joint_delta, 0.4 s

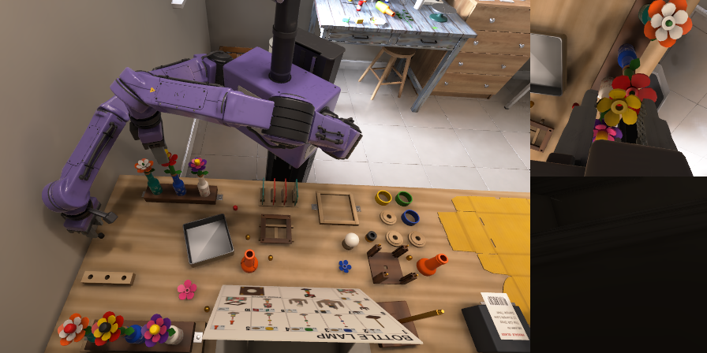R joints 105 8 38 44 -28 -81 98, 685 -195 62, 10 -12 -99, -78 -63 0, 31. L joints 132 -5 71 74 -12 -101 67, 429 -112 266, -1 0 -100, -55 -83 1, 40. Torso joints 649. Base. Camera 625 390 833, -47 -34 -81, -64 77 5

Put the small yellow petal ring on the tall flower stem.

R501500500502499501500500 L504494501510496512509498 B500500500
